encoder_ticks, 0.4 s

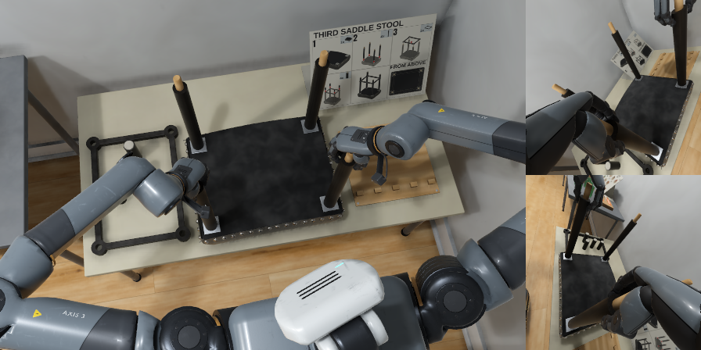R joints 111 90 -132 121 -76 26 171, 443 -185 462, -8 -8 -99, 70 71 -11, 30, tips 18 24 124, 26 71 125, 6 70 125, -14 65 121. L joints 84 94 -97 127 -103 38 -150, 441 185 461, -8 4 -100, -88 46 9, 30, tips 16 -24 123, 26 -70 125, 6 -71 124, -14 -65 121. Torso joints 687. Base. Camera 55 98 1550, 34 -6 -94, -19 -98 0
3310,3069,545,3420,1180,2339,3989,30,18,24,124,26,71,125,6,70,125,-14,65,121,3001,3122,945,3487,873,2484,336,30,16,-24,123,26,-70,125,6,-71,124,-14,-65,121,687,0,0,2048

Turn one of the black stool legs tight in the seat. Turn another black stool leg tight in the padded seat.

3288,3073,564,3417,1227,2351,3907,17,17,24,124,26,70,125,6,69,125,-14,65,121,3004,3118,954,3500,833,2510,422,17,16,-25,123,26,-69,125,6,-70,124,-14,-65,121,687,0,0,2048
